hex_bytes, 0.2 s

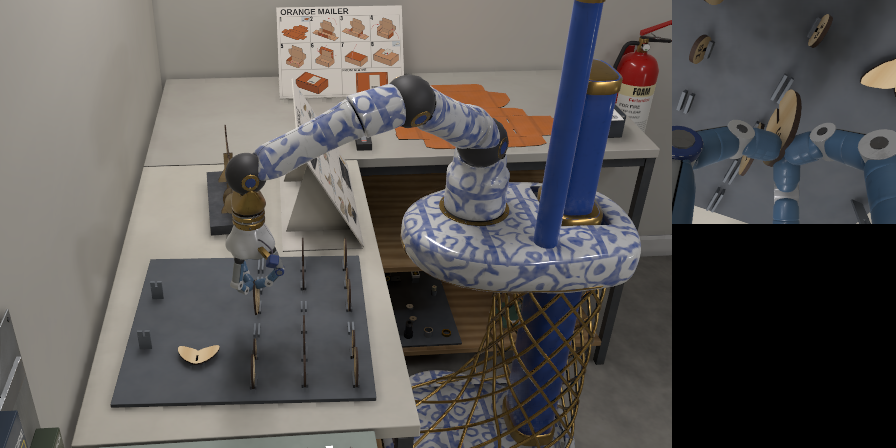R -154 910 1219, 0 100 0, -100 0 -4, 1, tips 0 -11 132, 6 5 131, -5 5 132. Base. Camera 1030, 0 53 85, 100 -1 0

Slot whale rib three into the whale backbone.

7FD7FB7E4800800800E4B800800800800800800800800800800800800
